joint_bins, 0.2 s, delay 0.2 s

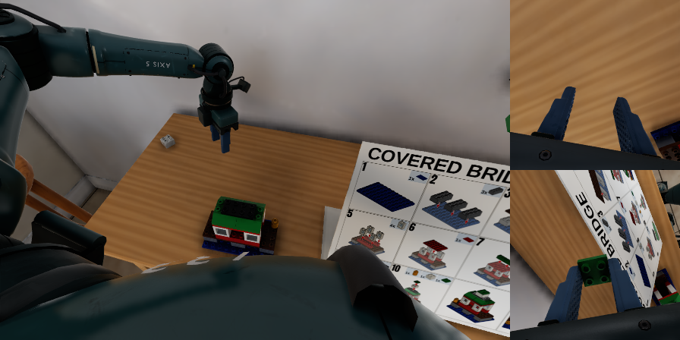R joints 115 45 -91 99 -70 103 -25, 440 -205 333, 1 1 -100, -99 16 -1, 31. L joints 96 49 -111 93 -87 77 8, 484 281 87, -4 5 -100, -57 -82 -1, 44. Torso joints 350. Base. Head 22 50. Camera 101 29 513, 59 24 -77, 37 -93 0

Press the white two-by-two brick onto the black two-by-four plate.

128 128 128 128 128 128 128 0 125 143 131 109 131 127 104 103 128 128 128 128 128 128
